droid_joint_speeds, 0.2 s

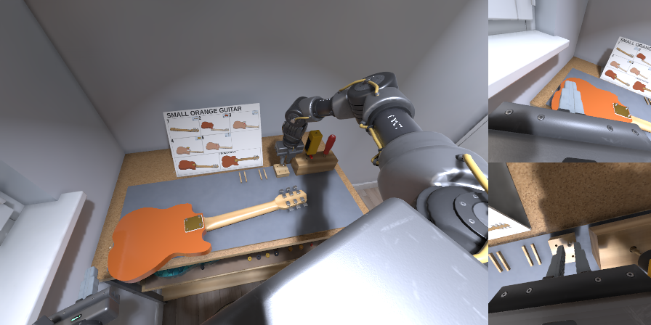R joints 83 48 -122 70 -50 3 -44, 554 -500 74, 9 -3 -100, -33 -94 0, 18. L joints -32 3 -13 141 14 -33 -9, 393 226 221, 97 -2 -26, -3 -100 0, 0. Torso joints 855. Base. Camera 118 -39 749, 58 -32 -75, -49 -87 0

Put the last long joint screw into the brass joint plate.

[-0.10, -0.03, 0.01, -0.08, 0.08, 0.00, -0.02, 0.83, 0.00, 0.00, 0.00, 0.00, 0.00, 0.00, 0.00, 1.00, 0.000, 0.000, 0.000, 0.00]
